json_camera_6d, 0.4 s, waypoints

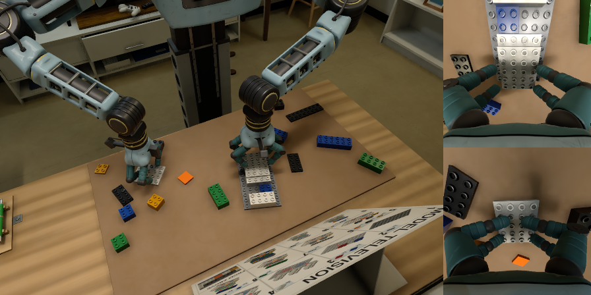R -206 73 833, 4 65 75, 22 -74 63, 13, tips 19 -17 107, 19 13 106, -19 29 113, -19 -29 113. L 95 33 803, 6 67 74, -99 10 -1, 54, tips 19 35 118, 19 -36 118, -19 -36 118, -19 35 118. Base. Camera 682, -5 -66 -75
{"right": {"position": [-0.206, 0.073, 0.833], "rotation": [-0.974, -0.140, 0.179, 0.222, -0.743, 0.631], "gripper": 0.013, "thumb": [0.019, -0.017, 0.107], "index": [0.019, 0.013, 0.106], "middle": [-0.019, 0.029, 0.113], "ring": [-0.019, -0.029, 0.113]}, "left": {"position": [0.095, 0.033, 0.803], "rotation": [0.081, 0.737, -0.671, -0.995, 0.102, -0.009], "gripper": 0.054, "thumb": [0.019, 0.035, 0.118], "index": [0.019, -0.036, 0.118], "middle": [-0.019, -0.036, 0.118], "ring": [-0.019, 0.035, 0.118]}, "base": [0.000, 0.000, 0.000]}

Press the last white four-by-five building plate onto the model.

{"right": {"position": [-0.196, 0.058, 0.813], "rotation": [-0.986, -0.091, 0.140, 0.161, -0.751, 0.640], "gripper": 0.030, "thumb": [0.019, -0.023, 0.109], "index": [0.019, 0.023, 0.109], "middle": [-0.019, 0.020, 0.107], "ring": [-0.019, -0.020, 0.107]}, "left": {"position": [0.110, -0.012, 0.827], "rotation": [0.082, 0.741, -0.666, -0.995, 0.100, -0.011], "gripper": 0.055, "thumb": [0.019, 0.034, 0.118], "index": [0.019, -0.035, 0.118], "middle": [-0.019, -0.035, 0.118], "ring": [-0.019, 0.036, 0.118]}, "base": [0.000, 0.000, 0.000]}
